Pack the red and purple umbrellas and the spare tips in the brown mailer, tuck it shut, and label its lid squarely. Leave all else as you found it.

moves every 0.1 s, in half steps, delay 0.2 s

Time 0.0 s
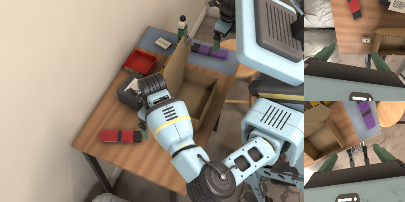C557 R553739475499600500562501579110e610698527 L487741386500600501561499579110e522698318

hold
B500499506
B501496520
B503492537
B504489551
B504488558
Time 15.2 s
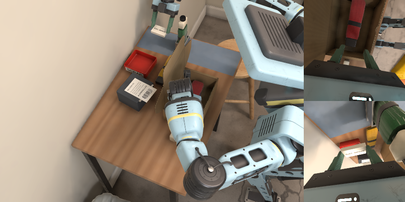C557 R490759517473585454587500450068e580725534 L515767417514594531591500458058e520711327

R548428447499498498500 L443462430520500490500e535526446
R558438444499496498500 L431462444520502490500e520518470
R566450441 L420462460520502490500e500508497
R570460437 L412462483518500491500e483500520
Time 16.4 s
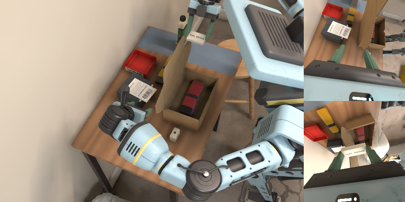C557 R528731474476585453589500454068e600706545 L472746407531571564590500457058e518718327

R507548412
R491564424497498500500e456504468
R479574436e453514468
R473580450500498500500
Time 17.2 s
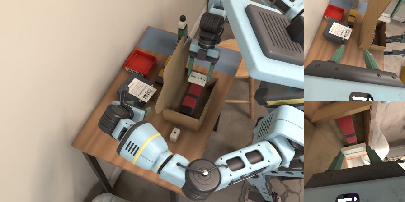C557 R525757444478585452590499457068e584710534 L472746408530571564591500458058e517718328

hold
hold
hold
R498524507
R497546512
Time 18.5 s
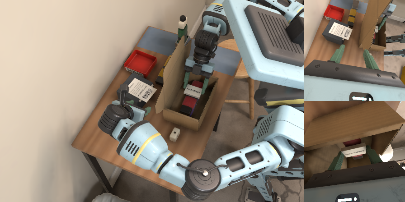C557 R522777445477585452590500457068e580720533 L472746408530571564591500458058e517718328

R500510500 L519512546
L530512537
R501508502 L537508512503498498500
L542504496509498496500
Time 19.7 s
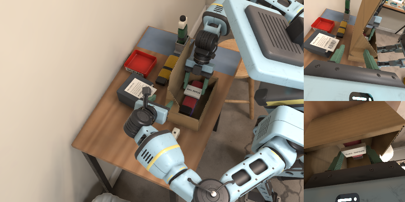C557 R522778445477585452590500457068e580721533 L493750417535554577591500458058e523725316

L511506552511500494500
L516502545508500497500
L520500537504498499476
L508500524500498500500
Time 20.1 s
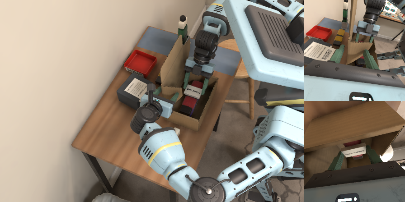C557 R522778445477585452590500457068e580721533 L498751427538544581591500458059e521728319

L492500513500500500460
R500506500 L486502508500500500460
R500504500500498500516 L486502505500498500490
L492502503500500500486
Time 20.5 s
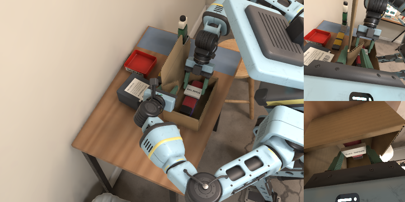C557 R522778445477585452590500457068e580721533 L500751433538542582591500458028e519727322

hold
hold
hold
hold
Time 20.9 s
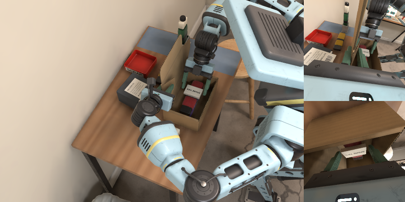C557 R522778445477585452591500458084e580721533 L498751434538542582591500458018e518728323

hold
hold
R510470517501498502500
R521440534502494503460
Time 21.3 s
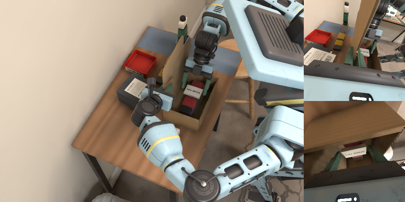C557 R522778445477585452591500458084e580721533 L498751433539542582590500457009e518728323

R530422543503486510460
R534418545505474516460e550472537
R527416550507468520460e552474536
R515416554507466522460e548482531 Le500506500
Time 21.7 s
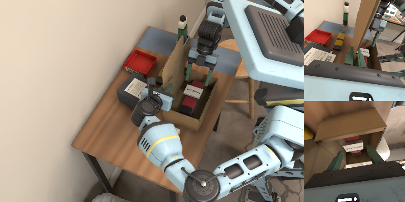C557 R526767451476584452593504463066e586717538 L498751433539542582590500457009e518728324

R502418559507464522463
R491420562507464522500
R478426567507464522500
R466438571507464522500
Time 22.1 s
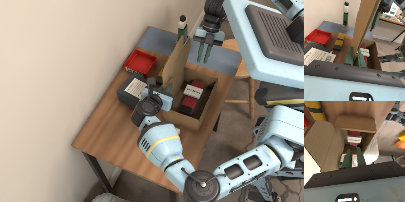C557 R530749463475583450597522487008e597713546 L498751433539542582590500457009e518728324

R450458570508462524500
R441482564508464524500e481512492
R440518547506470521500e478518491
R449546528505478516500
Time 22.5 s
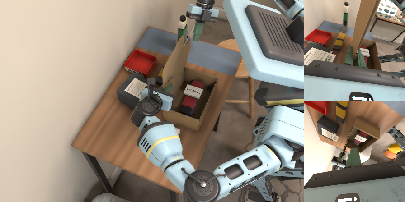C557 R523735478474581448591539515000e598714547 L498751433539542582590500457009e518728323

R473554508503486510500
R498548491502490506500
R526528481
R542508476
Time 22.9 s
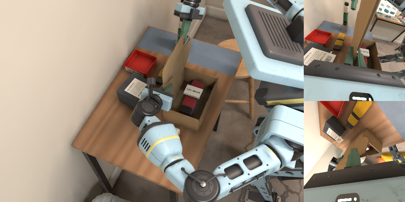C557 R513742485475580446581548532000e594720546 L498751434539542582590500457009e518728324

R546500468
R540500460
R531500452
R520500447
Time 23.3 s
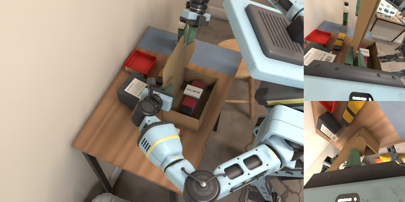C557 R520746480474580446580549534000e598721548 L498751434539542582590500457009e518728324

R505500444e480484483 Le502500496
R496500445 L500500500501496502500
R506506461500498500500 L508502497505496514500
R517510480 L517502492512496526500
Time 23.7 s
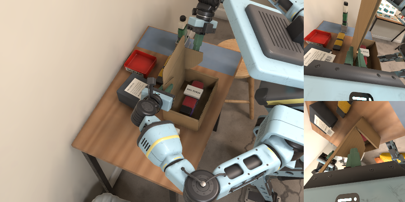C557 R524746469474580446580549534000e596719547 L498751433540542582590500456009e518728324

R523516488 L522506489515496534500
R525520486 L524508489516498535500
R523522488 L524510489515500534500
R521524492 L523512490515500534500
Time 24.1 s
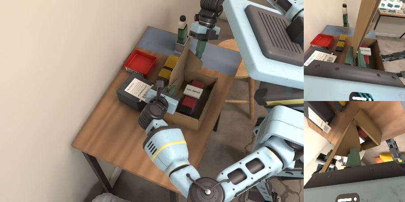C557 R527747463474580446580549535000e595719546 L501751432533542585590514458009e522729317

R521526492 L523514490515500534500
R520526490 L523516490517500532500
R517528490 L521518492517500532500
R518522494 L521520492516500531500
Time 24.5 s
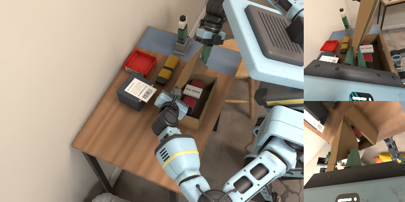C557 R532753461474580446580549535000e597721548 L507753429521538590581545462009e527732310

R528486507 L520522490516500531500
R536446515e534472515 L518524491517502532500e522512479
R543422500e528456507 L518526494517502532500e518508481
R542418479e511452494 L515524494514500529500e516512485
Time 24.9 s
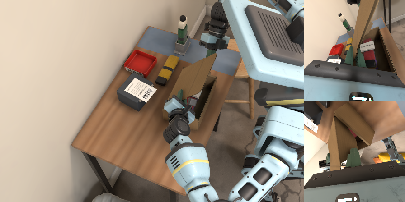C557 R537756460474580446580549535000e599722549 L511757427512531594567568469009e532735304

R531428462502494499500e488456481 L509516496509500518500e512512489
R514444449503488500500e467462470 Le503504498
R494466435504478502500e442472453
R478486424506468501500e424484439
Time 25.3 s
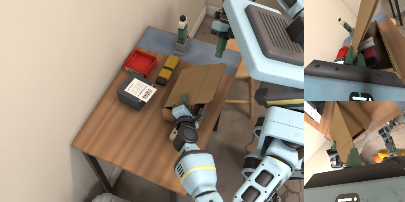C557 R546739456475580446579549536000e602712549 L514761426506524597551583477009e536737301

R468496417507464502500e418490427
R465498416507464502500e419496418
R463498418507464502500e424498412
R464502419507466502500e433500410
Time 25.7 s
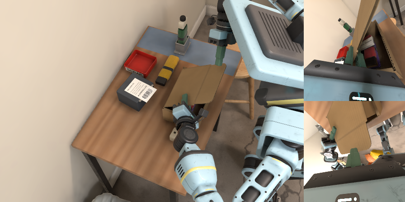C557 R542734440486582445569548554000e587708536 L514761426506524597551583477009e536737301

R477514432505472504500e454502432
R493526450505480506500
R508540471504490509500
R516552485505498514500
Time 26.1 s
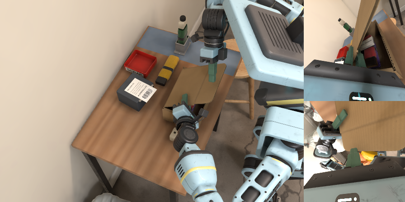C557 R536735423499585448552546572000e573708518 L514761426506524597551583476009e536737301

R515558494510502520500
R508558497514500525500
R500556503514500529500 L500500500500500497500
R490552507514500532500
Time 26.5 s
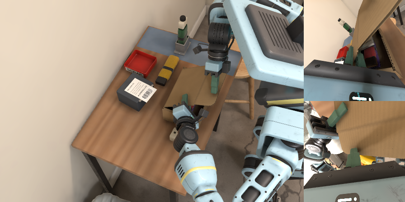C557 R538744419494587451545547576000e571709516 L514761426506524597550583476009e536737301

R480552513516500531500
R469550518516502528500e501486492
R455544524514502525500e500494497
R450534527511502522500e498504497
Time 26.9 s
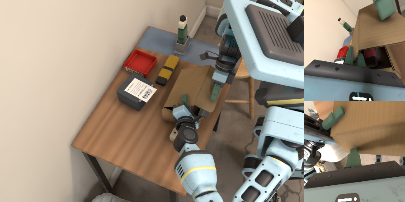C557 R537756419471587461532547582000e572706515 L514761426505524597550583477009e536737301

R466520521507502512500e500504503
R486508508
R494502502501500502500
hold
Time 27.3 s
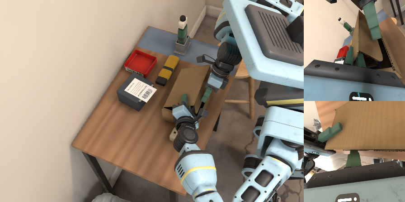C557 R529764423458585467526546585000e572706515 L514761426505524597551583477009e536737301

hold
L508506497505502506500
L509512496509502516500
L512514496510502517500
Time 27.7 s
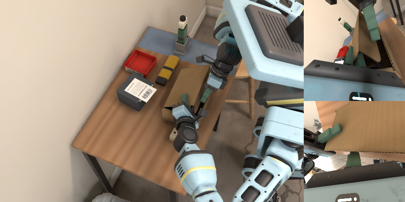C557 R528764423458585467526545585000e572706515 L514761426505524597551583477009e536737301

R500494503 L509510496508502514500
R507476500 L508506497
R513454500499500496500
R505440514495498486500
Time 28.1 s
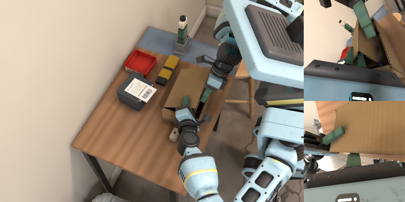C557 R529764423458585467526545585000e572706515 L515764426502519598540590482009e537740300

R490438533490496477500
R471462542488498474500
R462494539488500477500
R472516523491500482500
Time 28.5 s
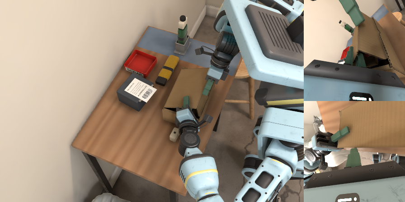C557 R530753426467587464528546584000e575705518 L515764425502519598540590482009e537740299

R487522512495500486500 L502502499501502502533
R497516502
R498506501499500498500 L500500500502502499500
hold
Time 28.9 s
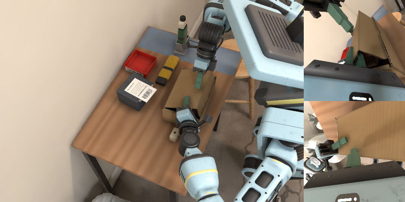C557 R524754432481588457535547581000e574712522 L515764425503519598539590482013e537740299

L501500502
hold
L499500498499500498504
L498496487495500496500
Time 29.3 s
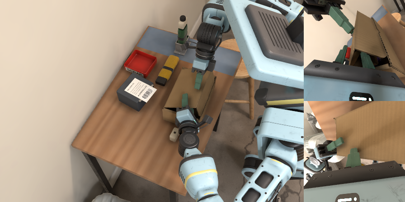C557 R524755432481588457535547581000e574713522 L516764425504518598539590482042e537740299

L497492472490498497506
L496490451486498501500
R502502499 L496490431484500505500
R505510496 L494490419483500508500
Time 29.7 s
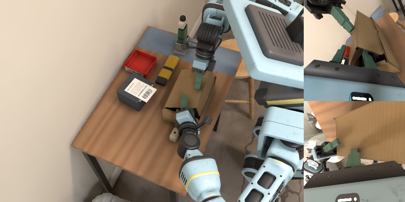C557 R524755432481588457535547581000e574713522 L515763421503523597541589478052e539738298

R511520494 L494486422483500508500
R512530493e501506504 L482472449488500504500
R515536494e500508503 L466458481
R514540495e498510501 L456444505
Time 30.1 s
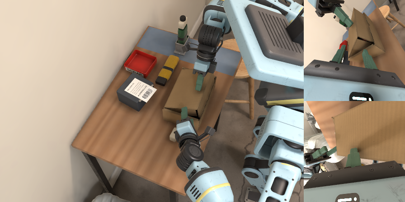C557 R525758432481588457535547581000e574713522 L514759405502534594537587467052e553735289

R512542496 L455436516
R508538497 L463440518
R506532498 L472454513
R503524498 L485476506
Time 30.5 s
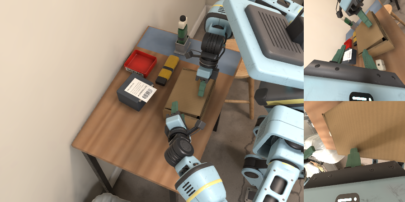C557 R528766430481588457535547581000e573716523 L505747406502535593537587466052e549733291

R502516499
R502510499
L500500500
hold
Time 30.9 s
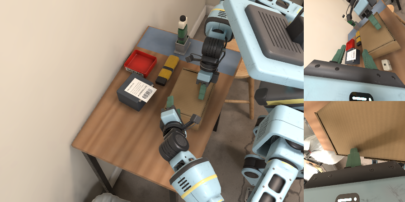C557 R528771430481588457535547581000e573718523 L502743407502535594536587466052e545732293

R502498499
R502474499
R502450499
R500460500
hold
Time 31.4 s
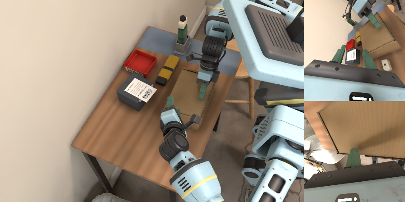C557 R529767430481588457535547581000e573718523 L502743407502535594537587466052e545732293

hold
hold
R500498500 B499500500
B493495500
B482487500
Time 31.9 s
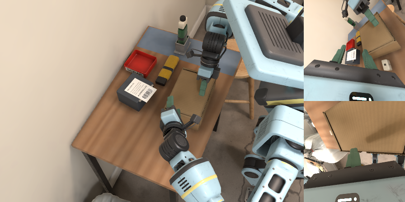C557 R529764430481588457535547581000e573715523 L502743407502535594536587466052e545732293

B471479500
B466476500
B470478500
B480486500
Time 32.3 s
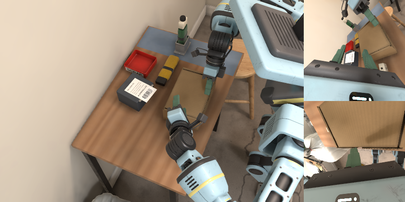C557 R537764432481588457535547581000e582715524 L510743409502535594537587467052e553732295

hold
hold
hold
hold
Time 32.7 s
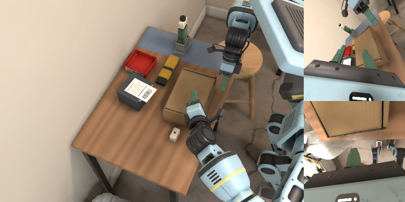C557 R549763434481588457535547581000e593715527 L522742411502535594536587466052e565732297

hold
hold
hold
R499486536500500500540 L469516518490484503516
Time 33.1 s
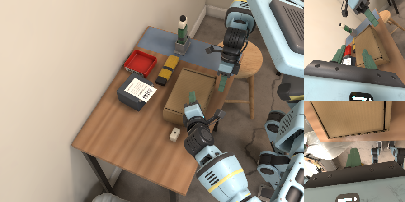C557 R548763434481588457535547581000e592715527 L521743411502535594536587466052e564732297

R499474568500500500540 L439528536479466506500
R498470584500500500540 L429530546478460507500
R499472578500500500540 L428530544478460507500e454462545
R498470577500500500528 L426528541479460508500e448452557
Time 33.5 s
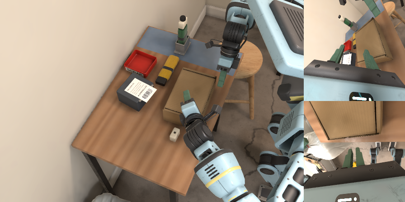C557 R547761441481588457535547581018e596715532 L514746415491542590539585464066e560730300

R499470578 L424522542477460510500
R498470581 L424522542477458510500
R496468585e545496536 L428530544476456508500
R496466588e544492532 L434538545476456508500
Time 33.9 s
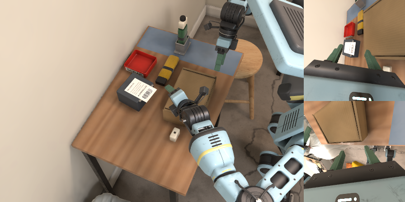C557 R547754459481588457535547581060e606716542 L499752424465555576545581463068e549721312

R497470580 L448540537479460508500
R498476564 L462536526483466508500e463500578
R499488536 L480524513489480506500e479504548
R500494513
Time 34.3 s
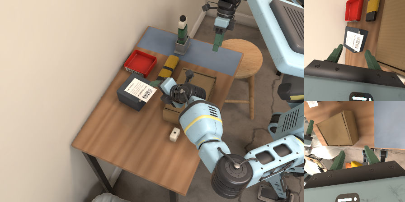C557 R547747478481588457535547581060e615715550 L486760434442563552552577463068e537715331

R500498500
hold
hold
hold
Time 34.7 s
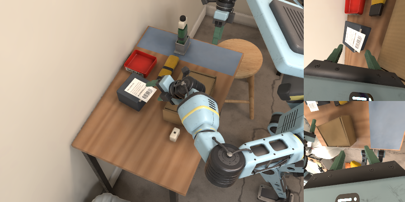C557 R547745482481588457535547581060e617715551 L483763435437564543553577464068e535715337

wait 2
R497502500
hold
R500500500
hold
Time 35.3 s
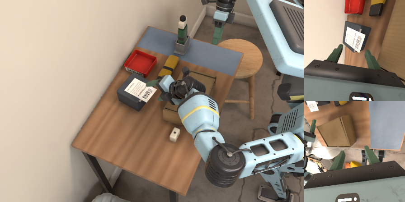C557 R546745482481588457535547581060e617716551 L483763435437564543553577464068e535715337

L493508508
L480528520500502500500
L472540529
L471534524
L481522514
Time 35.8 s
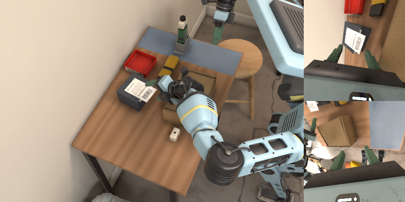C557 R547745482481588457535547581060e617715551 L481766437437564544553577464068e534716340

L492508506
hold
hold
L500500500500500500460
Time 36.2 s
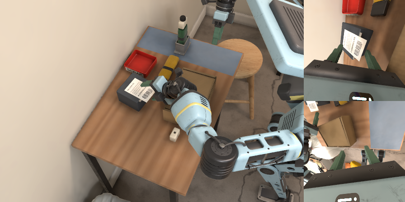C557 R546745482481588457535547581060e617716551 L477771441437564544553577463068e532718345

L500500500500500500460
L500500500500500500460
L500500500500500500460
L494496502501502502460
hold
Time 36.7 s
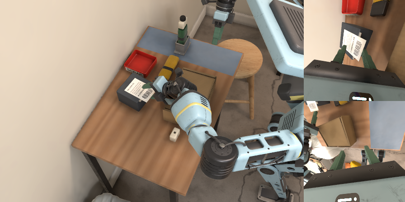C557 R547745482481588457535547581060e617716551 L477771440437565543553576463041e532718344

hold
hold
hold
hold
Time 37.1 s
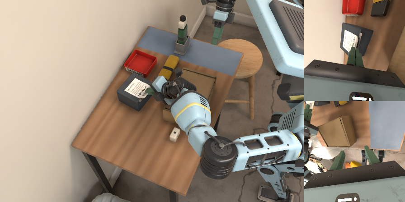C557 R546745482481588457535547581060e617716551 L477771441437564544553577463000e532718344

L503476498
L509450496e507480490
L512428493e510472487
L514424492e513464490
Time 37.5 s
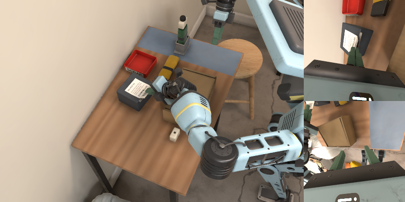C557 R546745482481588457535547581060e617716551 L477769441437564544553577463000e532717344

L524438495500496500500e511470492
L539458496500492500500
L560478497500488500500
L577490500500486500500
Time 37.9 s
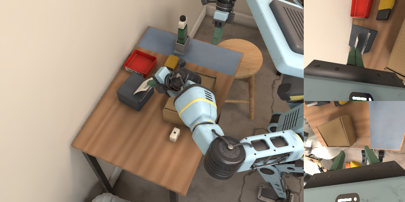C557 R546745482481588457535547581060e617716551 L480754439437564544553577464000e535711341

L590492500500486500500e504480512
L594490499500486500500e503478518
L594492499500486500500e501478524
L590496500500488500500
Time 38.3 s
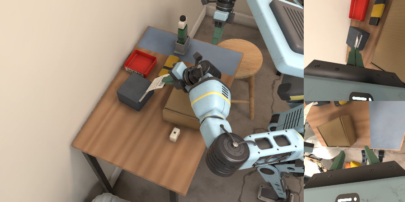C557 R546745482481588457535547581060e617716551 L497751439433564537556577469000e536706342

L577498502500490500500
L558498501499492498500
L533498500499494498500
hold
